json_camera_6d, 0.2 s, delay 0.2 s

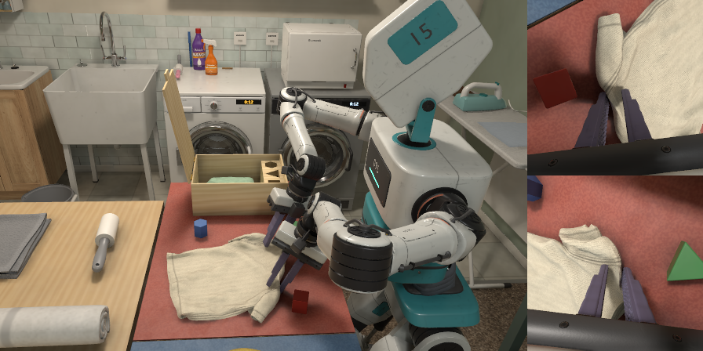R 24 192 1177, -39 83 40, 88 20 44, 23. L 33 274 1036, -40 78 49, -87 -49 8, 22. Base. Camera 773, 3 -87 -50
{"right": {"position": [0.024, 0.192, 1.177], "rotation": [-0.280, -0.522, 0.805, 0.877, 0.203, 0.436], "gripper": 0.023}, "left": {"position": [0.033, 0.274, 1.036], "rotation": [-0.298, 0.394, -0.870, -0.868, -0.490, 0.075], "gripper": 0.022}, "base": [0.000, 0.000, 0.000]}

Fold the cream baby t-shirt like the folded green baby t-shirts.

{"right": {"position": [0.029, 0.174, 1.167], "rotation": [-0.289, -0.528, 0.799, 0.875, 0.194, 0.444], "gripper": 0.023}, "left": {"position": [0.037, 0.253, 1.024], "rotation": [-0.310, 0.388, -0.868, -0.867, -0.489, 0.091], "gripper": 0.022}, "base": [0.000, 0.000, 0.000]}
